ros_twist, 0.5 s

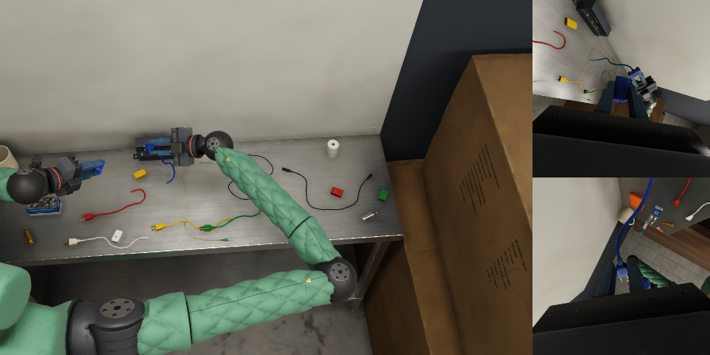R 659 -270 294, 20 94 -27, -76 -2 -65, 20. L 562 -121 336, 58 -64 -50, 23 -45 86, 24. Camera -291 -546 1624, 53 -4 -85, -4 -100 2

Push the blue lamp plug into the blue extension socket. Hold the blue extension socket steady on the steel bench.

right_twist: {linear: {x: -0.051, y: 0.099, z: 0.067}, angular: {x: 0.52, y: -0.82, z: 0.11}}
right_gripper: {position: 0.000}
left_twist: {linear: {x: -0.028, y: -0.072, z: 0.068}, angular: {x: -0.55, y: 0.34, z: -0.12}}
left_gripper: {position: 0.000}
